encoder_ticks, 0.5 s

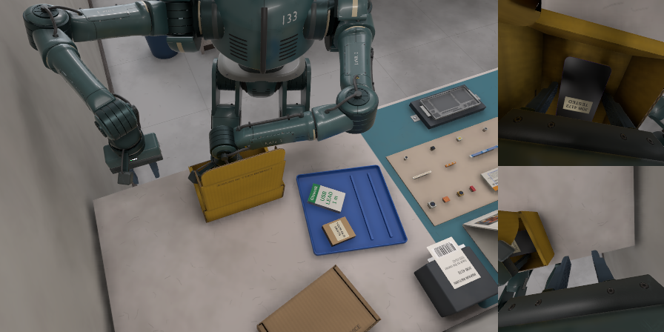R joints 121 55 -118 103 -74 84 23, 455 -281 142, 1 0 -100, 35 -94 0, 40. L joints 89 -2 -99 81 90 -81 13, 417 -90 16, 1 0 -100, -94 -35 -1, 84. Torso joints 306. Base. Camera 864 -18 865, -52 -2 -86, -2 100 -1
3424,2668,707,3216,1210,3007,2307,40,3061,2030,918,2973,3074,1129,2201,84,306,0,0,2048

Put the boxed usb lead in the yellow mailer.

3422,2669,706,3218,1207,3004,2308,40,3150,2033,994,3025,3148,1050,2246,71,308,0,0,2048
